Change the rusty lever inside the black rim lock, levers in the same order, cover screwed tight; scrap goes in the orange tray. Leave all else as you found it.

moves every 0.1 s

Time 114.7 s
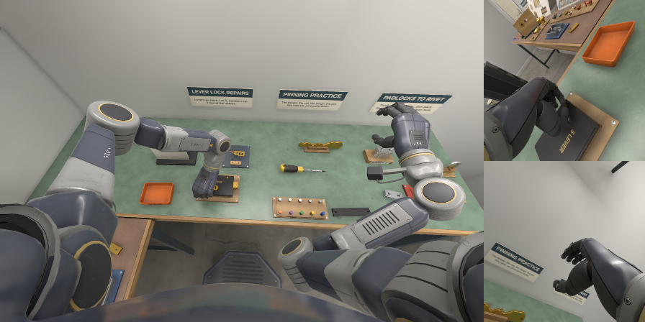C558 R595595344508564576507423564050t515514624i521579626m504579625r488580622l472582609e536627261 L462674328500600500542500591000t518464605i519444608m507456571r490460563l479460557e429574322 E503558

L500500500500445500500i501506497m500500497l500500498
L500500501500444499500t500496498m500500497r500499498l500499498e461513480
L500500501501444499500t501495497i501507496m500500497r500499498l500499498
L500500501501443500500i501508496r500499498l500499498
L499500501500443500500t502494497m500499498r500499498
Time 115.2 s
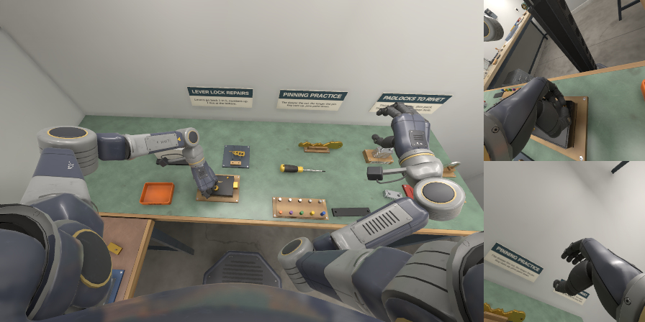C558 R595595344508564576507423564050t515514624i521579626m504579625r488580622l472582609e537627261 L463674328499600500442499581000t517464605i519445608m507456566r490459559l478459553e409580310 E503558

L499500501500444499500t501493497i502509495m500499498r500499498l500499498
L498501501500444500500
L498501501500444500500m500500498r500499498
L497501500501445500500
L497500500501450500500
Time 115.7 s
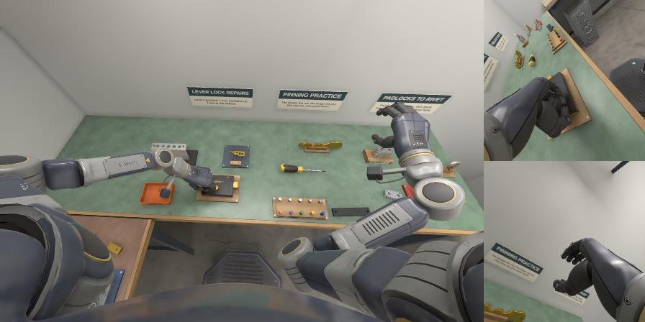C558 R595595344508564576507423564050t515514624i521579626m504579625r488580622l472582609e537627261 L462674329499600500400499492000t517464605i520445608m507455563r490458557l478458552e389579292 E503558

L498500499500467499500
L498500499500484499500
L498500499500491500500
L498501499501493501500
L499501499501493501500
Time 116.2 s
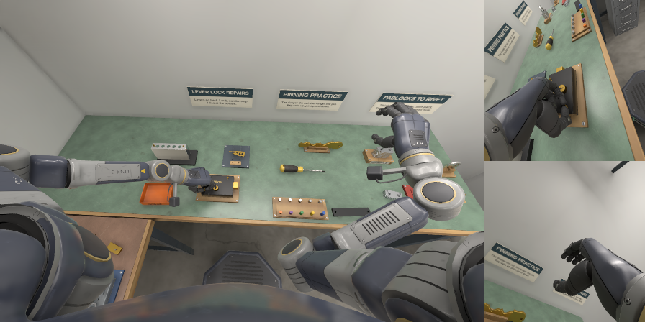C558 R595595344508564576507423564050t515514624i521579626m504579625r488580622l472582609e537627261 L462674329500600500407500464000t518464605i520445608m507455563r490458557l478458552e388571293 E503558

L498501499500493500500
L498501499500493500500
L499501499500493500500
L499500499500494500500
L500500499500494500500e508491512
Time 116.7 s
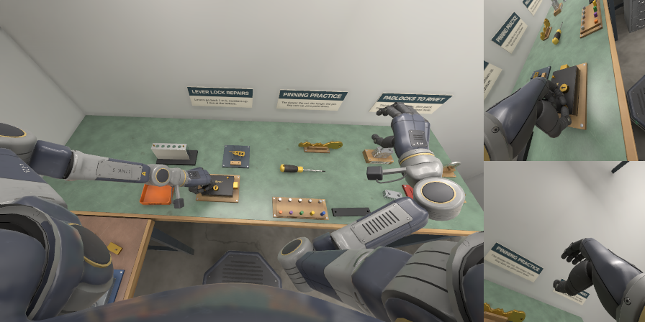C558 R595595344508564576507423564050t515514624i521579626m504579625r488580622l472582609e537627261 L462674329501600500412501452000t518464606i520445608m507455563r490458557l478458552e391564300 E503558

L499500499500493500500e505495507
L499500499501492500500e500501500
L498500499501493501500e498503497
Re498498503 L498500499500493501500
L498501499500493500500e498504497
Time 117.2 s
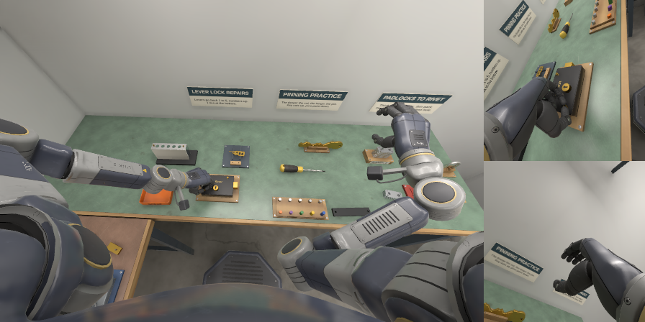C558 R595594344508564576507423564050t515514624i521579626m504579625r488580622l472582609e536626261 L462674329500600500420500440000t518464606i520445608m507455563r490458557l478458552e392563301 E503558

L498501499500480500500e497509495
L499500499500460500500e495524488
L499501499500448500500e490549470
L498501498500444500500
L498501497500444500500
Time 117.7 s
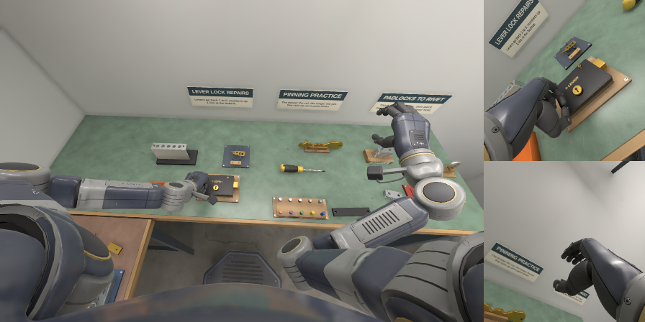C558 R595594344508564576507423564050t515514624i521579626m504579625r488580622l472582609e536627262 L462674329500600500488500401000t518464606i520445608m507455563r490458557l478458552e390582290 E503558

L499501498500444500500e526565477
L500500498500443500500
L500500498501443500500t502493497i501509494l500500499e547558482
L501500499501444500500t501496498i500504497
L501500499501446500500t500500499i501500500l500500501e555539489
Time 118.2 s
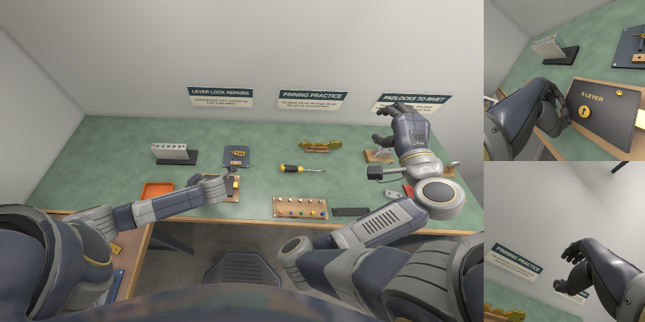C558 R595594344508564576507423564050t515514624i521579626m504579625r488580622l472582609e536627262 L462674328500600500580500440000t518464606i519445608m507455563r490458556l478458551e411614279 E503558

L501501498501471500500t500502500i500498500l500500501e528516499
L500500500501514500500t500503501i500497500e484488507
L500500502501545500500t500505500i500496500
L498500500501555500500t500502500i500495500m500500502r500501502l501501501e448454515
L499499498500556500500i499496500m500501505r500501504l500500501
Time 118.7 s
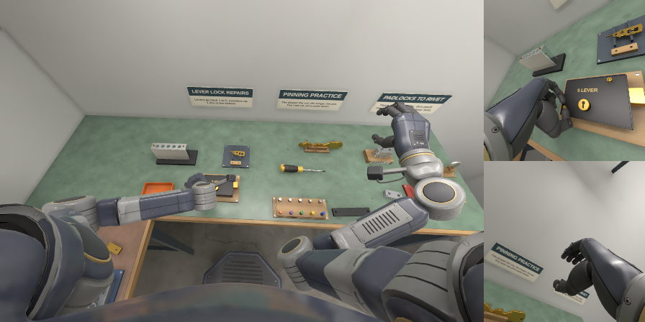C558 R595594344508564576507423564050t515514624i521579626m504579625r488580622l472582609e537626262 L461674329499600501543501410006t518468606i519439608m507455564r490458558l478459552e403606282 E503558

L500499499500556500500t500500501m500500506l501502503e459438519
L501499500500556500500i499499500m500500506r500503504l500501503
L501499501500556500500m500500505r500502504l501502505e481437523
L502499501500556499500m500501504
L502498501500557499500r500500502
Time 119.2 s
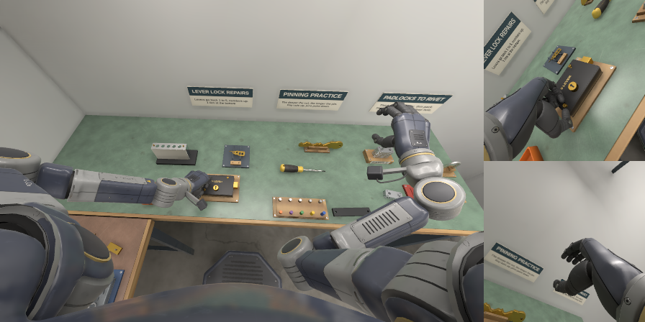C558 R595594344508564576507423564050t515514624i521579626m504579625r488580622l472582609e537627262 L461675329499600501443500418006t518468606i518438608m507456573r490461564l479461558e389574293 E503558

L503498501500557499500m500500502r500500502l500500502
L503498501500556500500
L503498500500556500500r500499501e518489522
L503498500499557500500
L504499497499557500500e518515515
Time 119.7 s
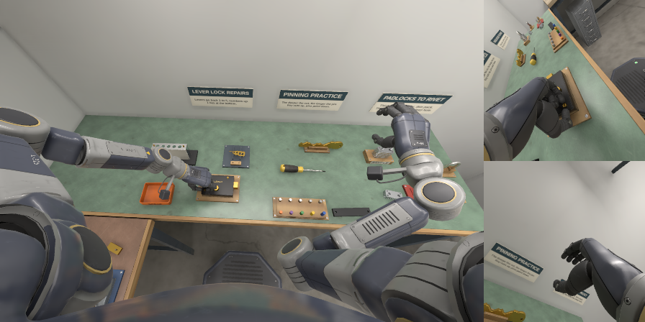C558 R595594344508564576507423564050t515514624i521579626m504579625r488580622l472582609e537627261 L462674329500600501400500510006t518468606i518438608m507456574r490460566l479461560e397562305 E503558

L504499498500556500500e517528510
L501500498499555501500e524529513
L501500498499555501500
L502500498499556500500
L502499498500556500500e543506523
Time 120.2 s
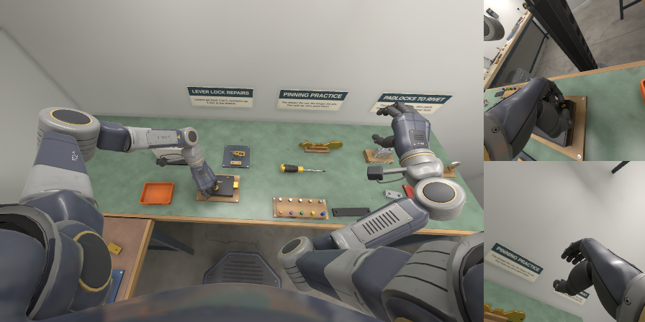C558 R595594344508564576507423564050t515514624i521579626m504579625r488580622l472582609e537627261 L462674329500600501459500591006t518468606i518438608m507456574r490460566l479461560e412572314 E503558

L502499497500555501500
L501499497500555501500e540501516
L500499497500556501500t500495500i500505500e534502511
L500500497500556500500e528501508
L500500498500543500500i501505500e517502504
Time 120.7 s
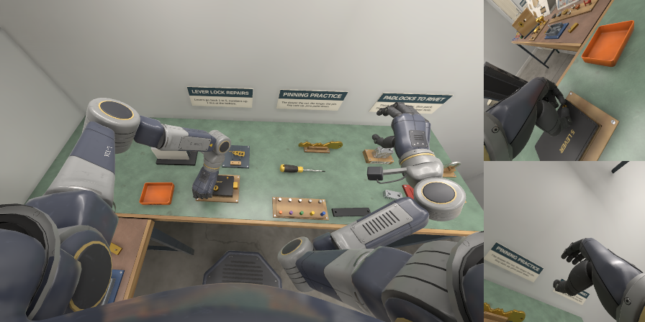C558 R595595344508564576507423564050t515514624i521579626m504579625r488580622l472582609e536627261 L462674328500600500558499582000t518464607i518442608m507456574r490460566l479461560e430573322 E503558

L500499499500520501500t500501500i501505500
Lt500504500i501505500
Lt500501499i500501499
Lt500496498i500504497m500500498r500500499l500500498
L501500500500487500500t501492496i501507495m500500497r500500497l501500497
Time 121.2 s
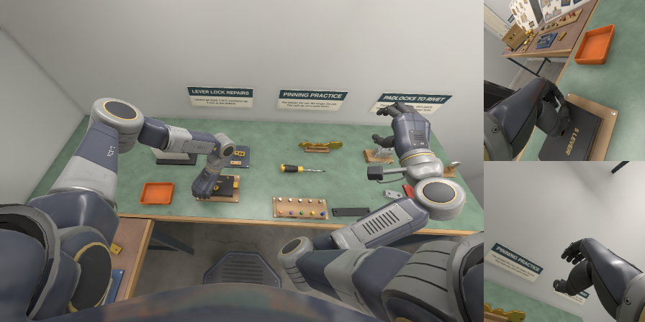C558 R595594344508564576507423564050t515514624i521579626m504579625r488580622l472582609e537627261 L462674328500600500564500577000t518464605i519445608m507456573r490460565l478461558e432573322 E503558

L501500500500465500500t501492496m500500497
L501500500500449499500t501492497i502509495m500500497r500500497l501499497
L500500501501444499500m500500497r500500497
L500500501501444500500m500500497l500500498
L499500501500444500500m500500497r500500497l500500498
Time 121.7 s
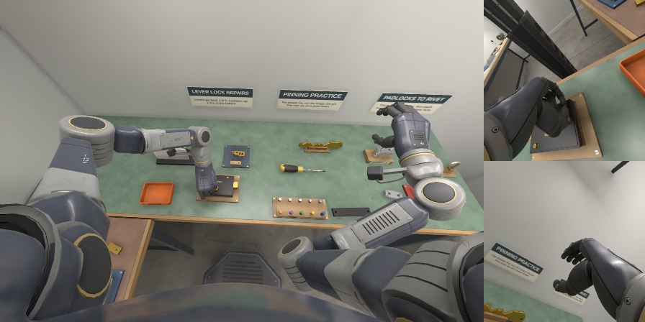C558 R595594344508564576507423564050t515514624i521579626m504579625r488580622l472582609e537627261 L463674328499600501475499597000t518463606i520444608m507456568r491460560l479460555e417578316 E503558

L499500501500443499500i501510494m500500497l500500498
L499501501500443499500m500500497r500499497l500499498
L498501501501444500500
L498501501501444500500m500500497l500499499
L498501500500444500500m500499498r499499499l500499499
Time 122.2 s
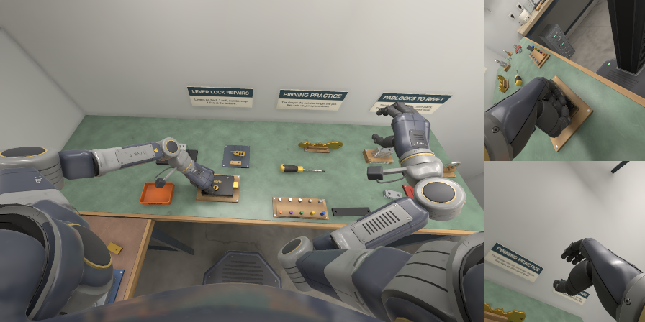C558 R595594344508564576507423564050t515514624i521579626m504579625r488580622l472582609e537627262 L463674329499600500403499526000t518463606i519444608m507456564r491459557l479459552e394580298 E503558

L498501500500445500500e474491470
L498500500501454499500
L498500499501473499500m500500499r500499499
L498500499500487499500
L499501499500492500500
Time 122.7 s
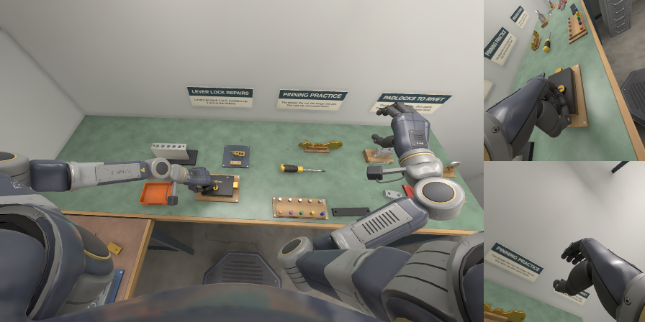C558 R595595344508564576507423564050t515514624i521579626m504579625r488580622l472582609e536627261 L462674329501600500405501468000t518463606i519444608m507455562r490458556l478458551e387574291 E503558

L499501499500493501500
L499501499500493501500
L499501499500493500500
L499501499500493500500
L499501499500493500500
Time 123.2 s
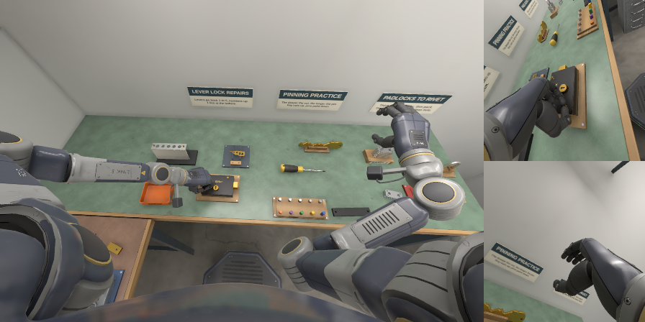C558 R595595344508564576507423564050t515514624i521579626m504579625r488580622l472582609e537627261 L462674329500600500410500456000t518463606i519444608m507455562r490458556l478458551e390567297 E503558

L500500499501494500500
L500500499501494499500e506492509
L499500499500493500500e502498503
Re499499503 L499500499500492501500e499502499
L498501499500492501500
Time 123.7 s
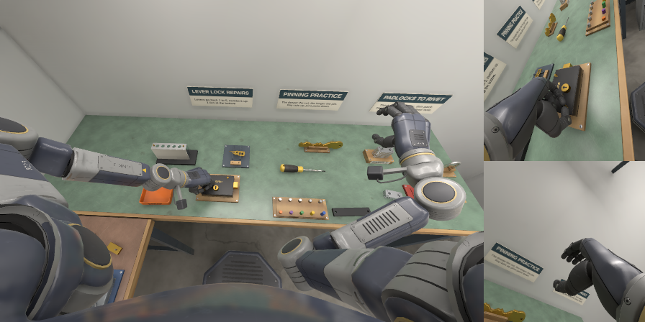C558 R595594344508564576507423564050t515514624i521579626m504579625r488580622l472582609e537627262 L462674329500600501417501445000t518464606i519445608m507455562r490458556l478458551e392563301 E503558

L498501499500492501500e498504497
L498501499500492500500
L499501499500479500500
L499501499500459500500e495525488
L499501498500447499500e490552468
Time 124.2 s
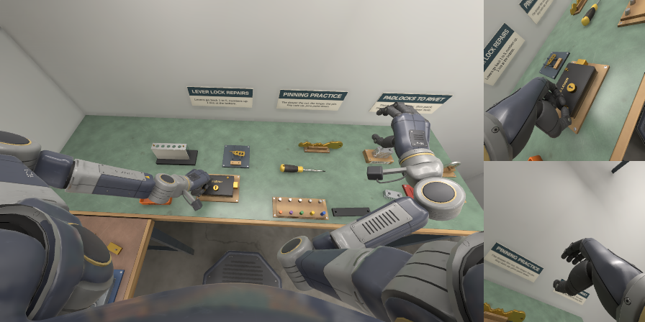C558 R595595344508564576507423564050t515514624i521579626m504579625r488580622l472582609e536626262 L462674329500600501450501413000t518464606i519445608m507455562r490458556l478458551e391568298 E503558

L498501498500444500500
L499501498500443500500
L499501498500443500500e527566476
L500501498500443500500
L500501498501443500500t501493497i502508495r500499500e548558482
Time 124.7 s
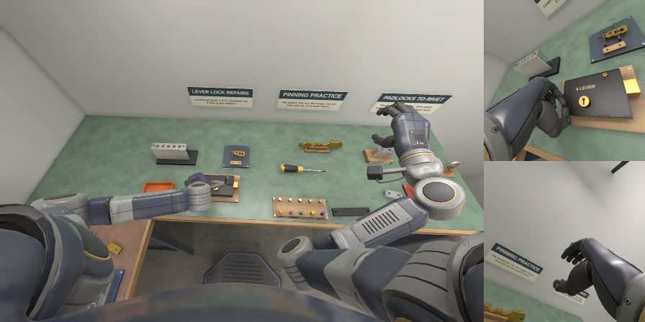C558 R595595344508564576507423564050t515514624i521579626m504579625r488580622l472582609e536626262 L461674329500600500551500414000t518464606i519445608m507455562r490458556l478458551e400603283 E503558

L501500498501445500500t501497499i501504498
L501500499501447500500t501500500i499500500r500501500e554539488
L501501498501471500500t501502500i499498500r500501500
L500501499501513500500t500503500i499496500
L500500501501543500500t500505500i500496500e456471508
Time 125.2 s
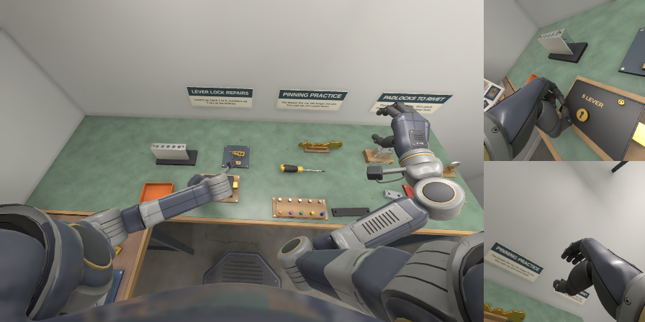C558 R595595344508564576507423564050t515514624i521579626m504579625r488580622l472582609e536627261 L461674328500600500577500437003t518467606i519442608m507455562r490458556l478458551e414617277 E503558

L498499500501554500500t500502500i500497500
L498500499500556500500i499496500m500501505r500502502l500501503e449445518
L499500499499556500500m500502507r500501506
L501499500500556500500m499501509l501503504e467436521
L502498501500556499500r500500503l501501504
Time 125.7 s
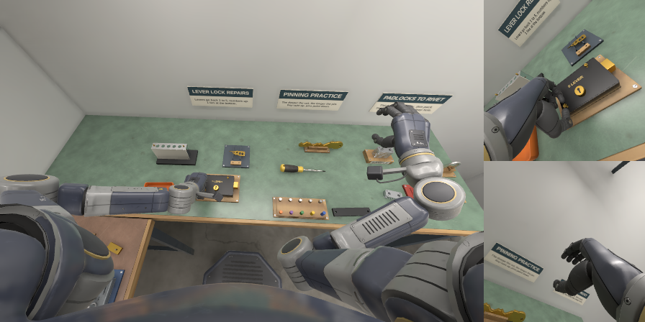C558 R595594344508564576507423564050t515514624i521579626m504579625r488580622l472582609e537627262 L461674329499600500484500401005t518468606i518438608m506457571r490459562l479461555e391588287 E503558

L502498501500556499500m500499504r500500502l500501504
L502498501500556499500r500500502
L503498500500556500500m500500502r500500502l500500502
L503498501500557500500r500500502
L503499501500557499500r500500502e520485525
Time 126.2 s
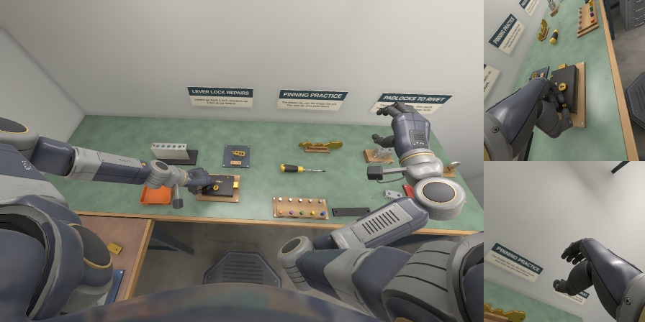C558 R595594344508564576507423564050t515514624i521579626m504579625r488580622l472582609e537627262 L462674329499600501406500466006t518468606i518438608m506457574r490460565l478461559e393563301 E503558

L503499500500556499500
L504499497499556500500t500500501e520511517
L504499498500556500500e517527510
L502500499500556501500e521532510
L501500498499556501500
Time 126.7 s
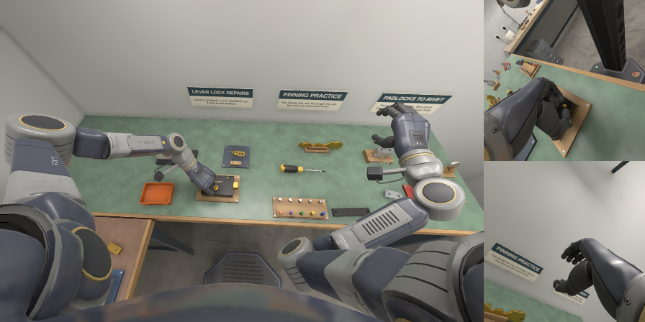C558 R595595344508564576507423564050t515514624i521579626m504579625r488580622l472582609e537627261 L462675329500600501424499565006t518468607i518438608m506457574r490460566l479461559e403570309 E503558

L501499498499555501500e542509526
L502499498500555501500
L502499497500556501500e542506519
L501499497500556500500
L501500497500555500500t500495500i501505500e534503511
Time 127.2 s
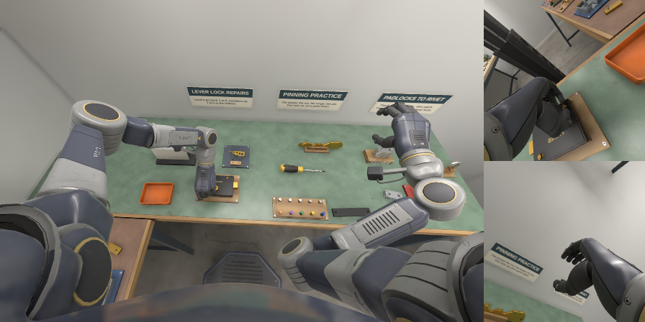C558 R595595344508564576507423564050t515514624i521579626m504579625r488580622l472582609e536627261 L462674328500600501519499598005t518468607i518438608m506457574r490460566l479461559e423573320 E503558

L500499497500555501500
L500499497500545501500i501505500e524497507
L500499499500523501500t499503500i500505500
L500500499500506500500i500505500
Lt500502499i500501499
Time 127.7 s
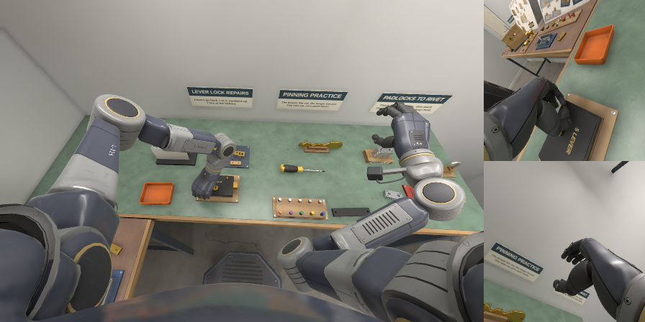C558 R595595344508564576507423564050t515514624i521579626m504579625r488580622l472582609e536627261 L462674328500600500566500575001t517467607i519444609m506457574r490460566l479461559e433572323 E503558

Lt501496498i501504497m500500498r500500499l500500499
L500500499500499500500t501495498m500500497r500500497l501500497
L501500499500485500500t500495498i501505497m500500497
L501500500500462500500t500495498i501506497m500500497r500500497l501500497
L501500500500448499500t500494498i501507497m500500497r500500497
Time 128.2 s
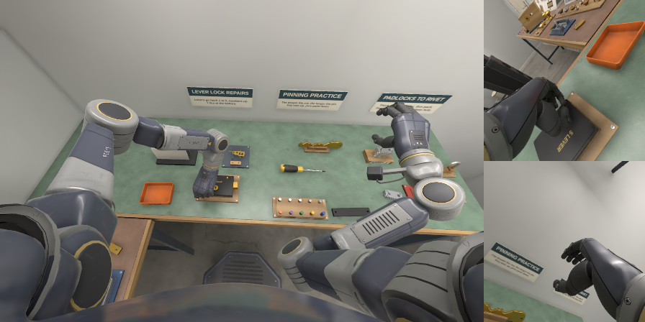C558 R595595344508564576507423564050t515514624i521579626m504579625r488580622l472582609e536627261 L462674328499600500534500594000t518464606i519444608m506457570r490460562l479461556e429574322 E503558

L501500501500445499500i501508496m500500497l500499498
L500500501500444500500t501494497m500500497r500500497l500499498
L500500501500444500500t501493496i502509495m500500497l500499498
L500501501501444500500t501492496m500500497r500499498l500499498
L499501501501443500500
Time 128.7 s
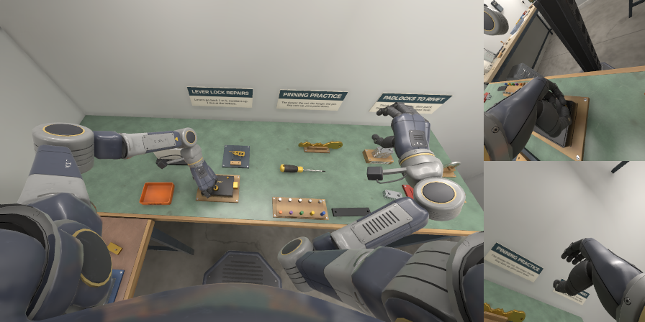C558 R595595344508564576507423564050t515514624i521579626m504579625r488580622l472582609e537627261 L463674329499600500435499576000t518464606i519444608m506457565r491459558l479459553e408578310 E503558

L498501500501443499500m500499498r499499498l500499498
L498501500500444499500
L498501500500445500500
L498501500501445500500i501510494m500499499r500499499
L498500500501455499500
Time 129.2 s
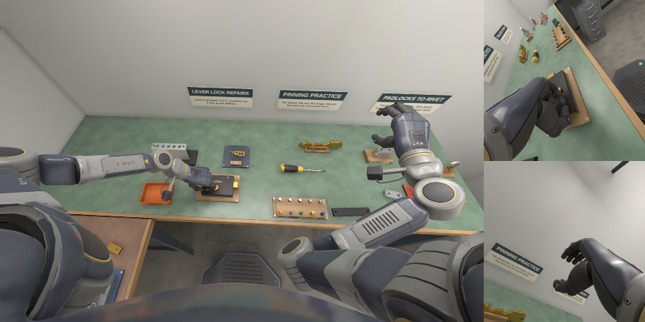C558 R595595344508564576507423564050t515514624i521579626m504579625r488580622l472582609e537627261 L462674329500600500401500484000t518464606i519444608m506455563r490458556l478459551e389575294 E503558

L498500499501473499500
L498500499500485500500
L499500499500488500500
L499501499500489500500
L499500499500489500500
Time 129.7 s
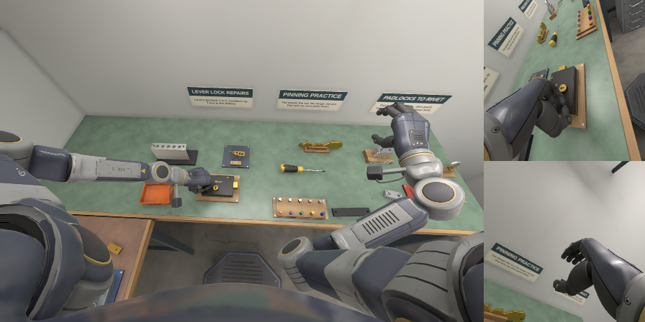C558 R595595344508564576507423564050t515514624i521579626m504579625r488580622l472582609e537627261 L462674329501600500410500457000t518464606i519444608m506455563r490458556l478459551e390567297 E503558

L500500499501489500500
L500500500501489500500e506492509
Re499499504 L499500499500489500500e499502498
L498500499500489501500e496507494
L499500499500477501500
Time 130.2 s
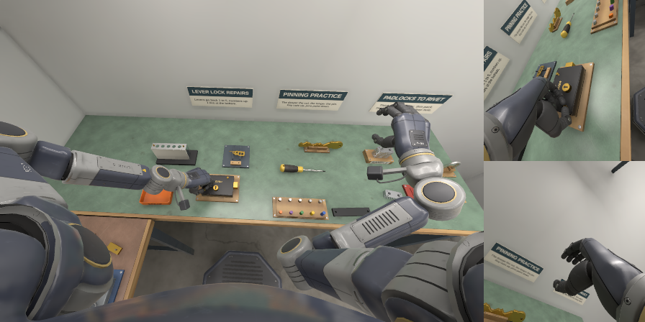C558 R595595344508564576507423564050t515514624i521579626m504579625r488580622l472582609e536626262 L462674329500600500422500437000t518464606i519445608m506455563r490458556l478459551e392564300 E503558

L499500499500459500500
L499500498500448499500e491548471
L499501498500445500500
L498501498500444500500
L499500498500444500500e527566476
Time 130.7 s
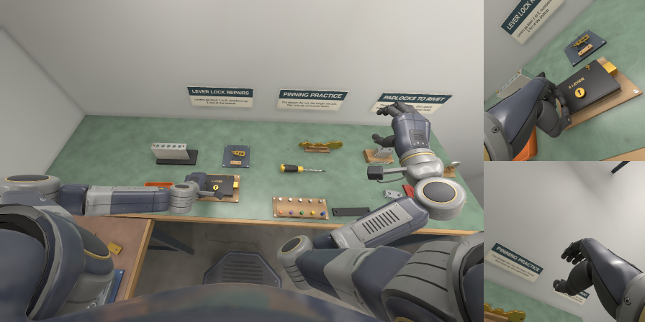C558 R595594344508564576507423564050t515514624i521579626m504579625r488580622l472582609e536626262 L462674329501600500510500400000t518464606i519445608m506455563r490458556l478459551e391589287 E503558

L500500498500444501500
L500500499501444501500t500493496r500499499e548558483
L501500498501445500500t500496498i501505497
L501500498501447500500t501500500i500499500r500501500e554540489
L501501498500458501500t501501500i500498500r500501500
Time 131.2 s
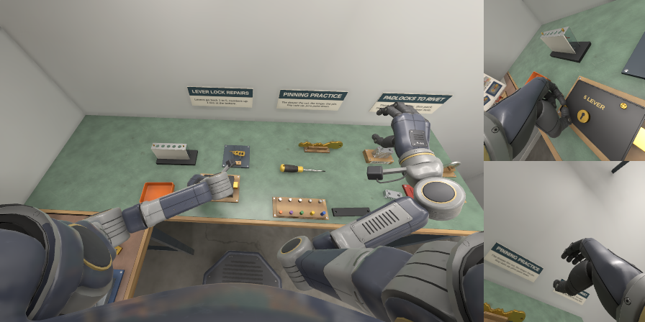C558 R595594344508564576507423564050t515514624i521579626m504579625r488580622l472582609e536626262 L462674328501600500589500455000t518464606i519445608m506455563r490458556l478459551e416617278 E503558

L500501498500479501500t500503500i499496500
Lt500505501i499496500
Lt500503500i500496500
Lt500501500i500496500m500501504r500501502l500500502
L500498500m500500506r500501506l500501503
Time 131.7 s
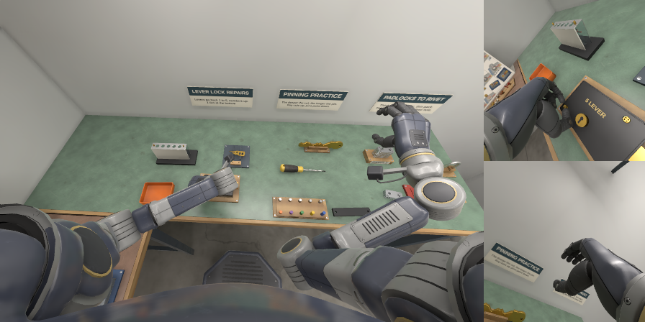C558 R595594344508564576507423564050t515514624i521579626m504579625r488580622l472582609e536626262 L462674328500600500594500465006t518468606i518438608m506456565r490459557l478459552e421620277 E503558

L500496500t499500500m500500506r500501505l501502506
L501494499t499508502i499493500m500500506l500501504
L500491499t499509501i499492500m500501505r500499504
L501490499500503500500t499507500m500501504l500500502
L501493499500508500500r500500502
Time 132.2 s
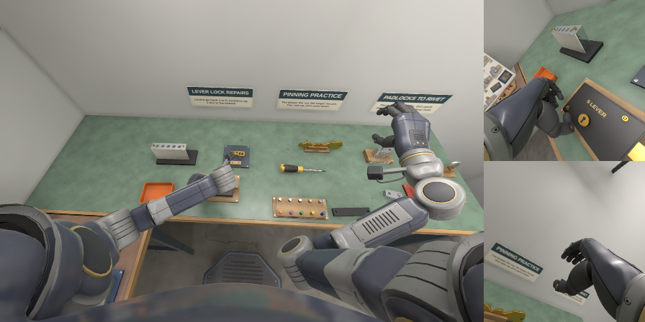C558 R595594344508564576507423564050t515514624i521579626m504579625r488580622l472582609e536626262 L462670328500600500592500461018t517476607i517430608m506456574r490459564l478460558e421620277 E503558

L503497500500515500500r500501502
L505499501500523500500l500500501e481488506
L507499501500528500500e476483509
L507499501500531500500e474479510
L507499501500533500500l501500501e473476511
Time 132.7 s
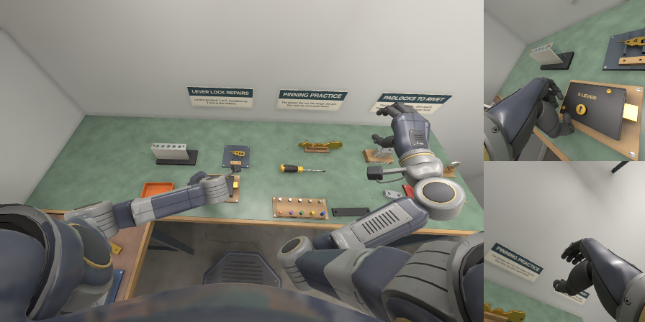C558 R595595344508564576507423564050t515514624i521579626m504579625r488580622l472582609e536627262 L465670329500600500563500423019t517477607i517430608m506457574r490460566l478460559e411613281 E503558

L508499501500534500500e474474512
L508499501500533500500e476473512
L508499501500533500500l500501500e477470513
L508499501500533499500e480468513
L509499501500533499500e483466514
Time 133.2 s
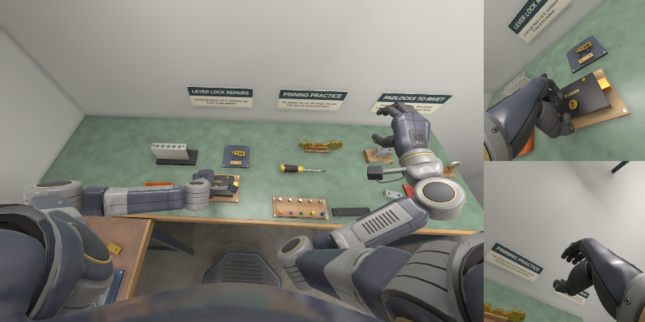C558 R595594344508564576507423564050t515514624i521579626m504579625r488580622l472582609e536627262 L470670330500600500505500400019t517477607i517430608m506457574r490460566l479461559e398597288 E503558

L508499501500531500500e487468514
L507499501500527500500e491471514
L506499500500521499500
L504500500500513499500
L502502499500507500500
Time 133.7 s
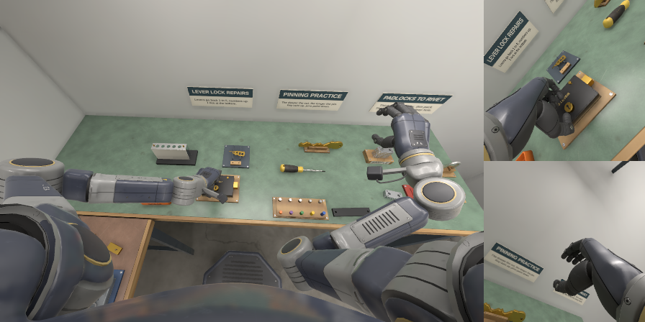C558 R595595344508564576507423564050t515514624i521579626m504579625r488580622l472582609e536627261 L473670331500600500466500406019t517477607i517430608m506457574r490460566l479461559e394584294 E503558

L501506499
L501509499
L500510499
L500509500
L500506499
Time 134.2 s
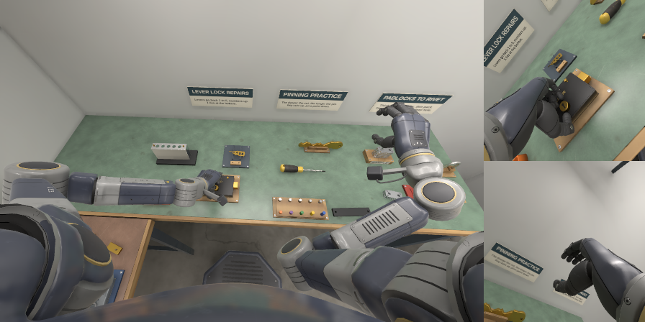C558 R595595344508564576507423564050t515514624i521579626m504579625r488580622l472582609e536627262 L473675331500600500465500406019t517477607i517430608m506457574r490460566l479461559e395587293 E503558

L500502499
hold
Lt501495500i500505500
hold
Li500505500
Lt500498500i501505501
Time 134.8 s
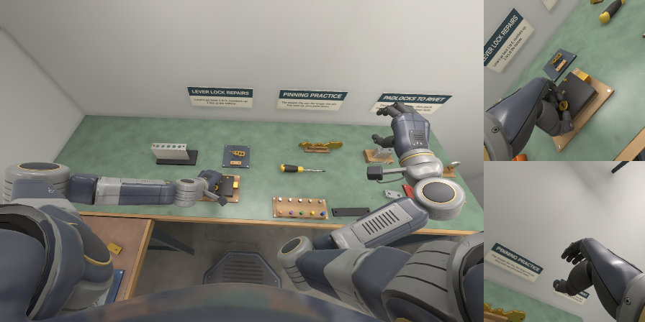C558 R595595344508564576507423564050t515514624i521579626m504579625r488580622l472582609e536627262 L473675331500600500465500406012t518472607i517434607m506457574r490460566l479461559e395587293 E503558

hold
Lt500498500i500504500
Lt500500499i500502499
Lt500496497i501505497m500500498r500500498l500499498
Lt501492496i502508496m500500497r500500497l501500497
Lt501492497i502508496m500500497l501499497
